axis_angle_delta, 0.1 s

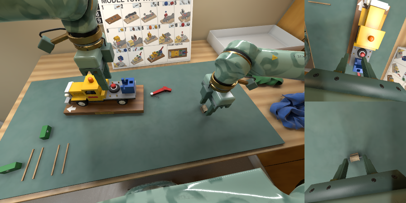R 381 -259 35, -1 0 -100, -100 3 1, 44. L 459 81 158, 0 -1 -100, 99 -11 0, 39. Base. Head -10 55. Camera 165 -12 435, 57 -10 -82, -17 -98 0

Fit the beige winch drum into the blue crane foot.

right position: 0.0 0.0 0.0; rotation: -0.16 -0.81 0.56 0.1
left position: -2.2 5.9 0.0; rotation: 0.57 0.44 0.69 1.0; gripper: 3.0
